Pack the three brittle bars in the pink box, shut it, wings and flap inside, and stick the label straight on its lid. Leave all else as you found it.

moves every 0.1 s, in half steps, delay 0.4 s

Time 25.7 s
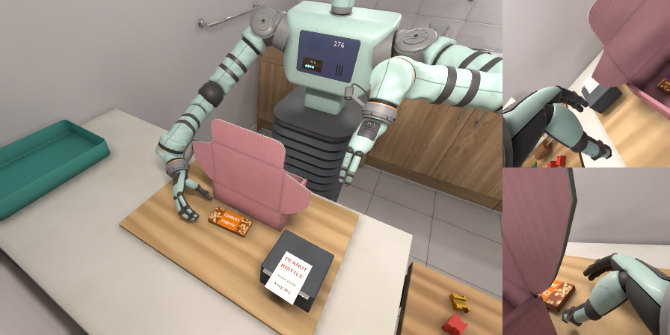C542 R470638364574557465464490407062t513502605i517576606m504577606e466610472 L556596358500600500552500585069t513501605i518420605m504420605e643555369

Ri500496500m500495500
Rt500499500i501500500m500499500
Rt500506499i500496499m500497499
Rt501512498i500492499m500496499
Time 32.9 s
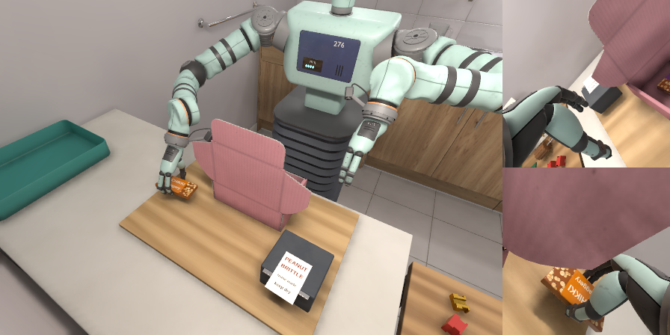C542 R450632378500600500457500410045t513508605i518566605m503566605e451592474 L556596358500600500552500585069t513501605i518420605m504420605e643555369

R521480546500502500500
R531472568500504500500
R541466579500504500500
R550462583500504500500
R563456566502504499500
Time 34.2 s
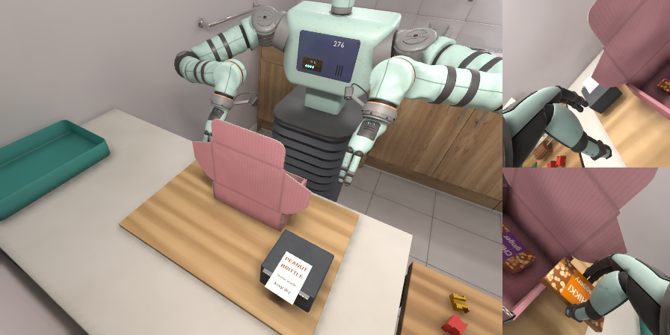C542 R480615399499600500451499413045t513508605i518565605m503566605e446587480 L556596358500600500552500585069t513501605i518420605m504420605e643555369

R572538445
R551548456497502499500
R521560474
R503558489
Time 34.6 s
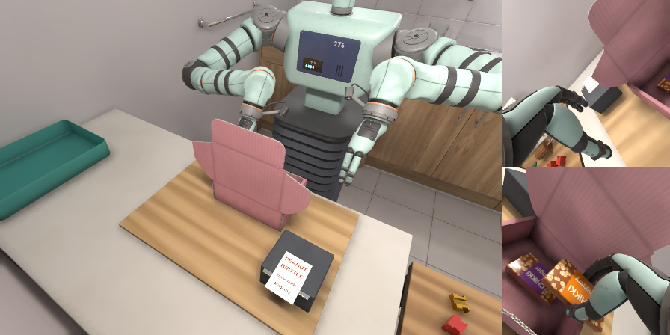C542 R499617387500600501449501414045t513508605i518565605m503566605e457587460 L556596357500600500552500585069t513501605i518420605m504420605e643555369

R496542499
R497526503t500509500i500494500m500497500
R499512503t501500500i500499500m500499500
Rt500499500i500501500m500501500
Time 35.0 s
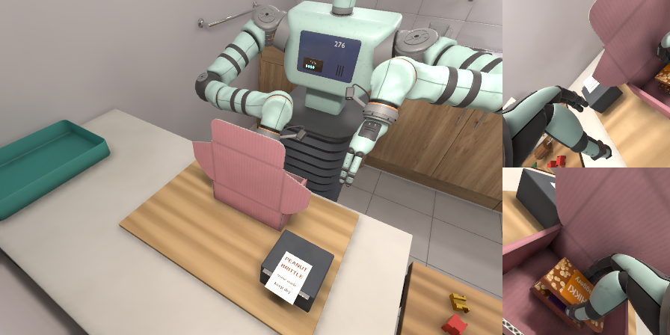C542 R508629378500600501448501415045t513508605i518565605m503566605e468593451 L557596357500600500552500585069t513501605i518420605m504420605e643555369

R499496503500500500500t500499500i500502500m500502500
R499484504t500499500i500502500m500503500
R500468506t500498500i500503500m500503500
R502448508498500501500t500495500i500508500m500507500
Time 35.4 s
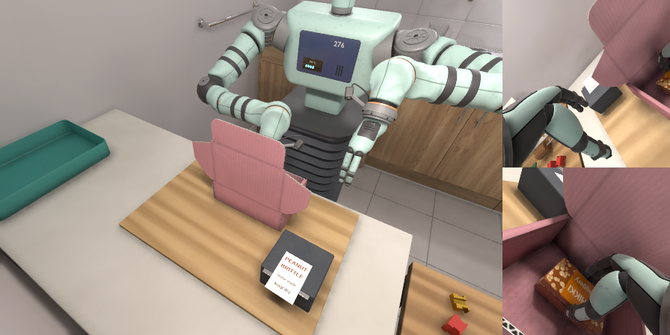C542 R508634377500600500448500415046t513507605i518566605m503567605e469596452 L556596358500600500552500585069t513501605i518420605m504420605e643555369

R506424511495500504500t500497500
R506406513488500508500 L497500505501500504500t500496500i500505500m500506500
R506400513479500513500 L493506511506500511500t500490500i500511500m500511500
R506398511472500518500 L487512517511498522500t500489500i500511500m500512500
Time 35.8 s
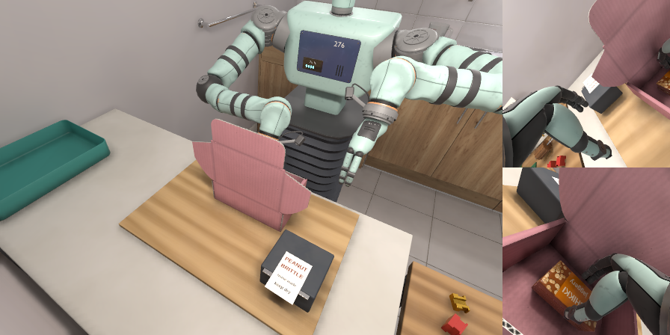C542 R508631378500600500448500415051t513505605i518568605m503569605e468595452 L557596357500600500552500585069t513501605i518420605m504420605e643555369

R505396509469500521500 L481522525518496534500t500490500i500510500m500507500
R502396506469500521500t500495500i500506500m500506500e497458484 L476530529522496541500t500497500i500504500m500505500
R497398499470500518500t500489500i500511500m500512500e497454484 L474534530525498544500t500497500i500503500m500503500
R492402488474500517500t500488499i500511499m500513500e498454486 L473534532526498546500i500502500m500501500
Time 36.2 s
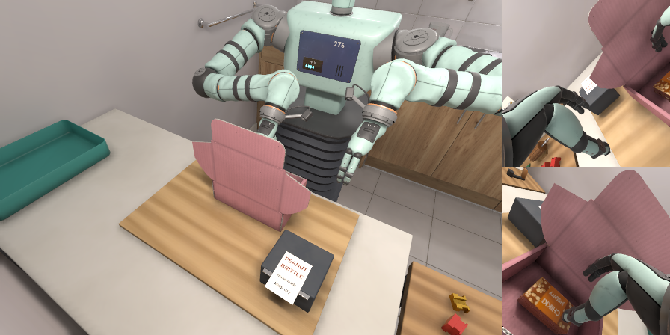C542 R509610380492599488449486415060t513503605i518576605m503575605e467589449 L555597359494600503552500585056t513496605i518427606m504427605e644556370

R484408476477500514500i500508499e496452489 L471536535526496548500t501486498i500511498m500505499
R471432457e492452494 L471536533526496548500t500498500i500501500m500501500
R458474436502500499500e492462496 L471536533526496546500
R451506428512500492500e499476496 L471536533523496545500
